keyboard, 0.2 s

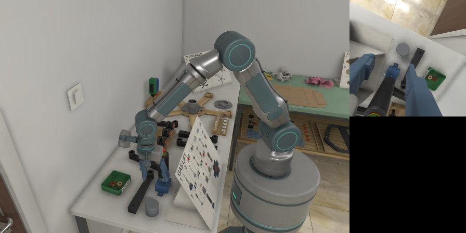R -104 734 760, -4 100 2, -99 -4 17, 72. Base. Camera 908, 1 52 86, 100 -1 0

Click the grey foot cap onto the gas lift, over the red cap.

> a6 f39 s15 l1
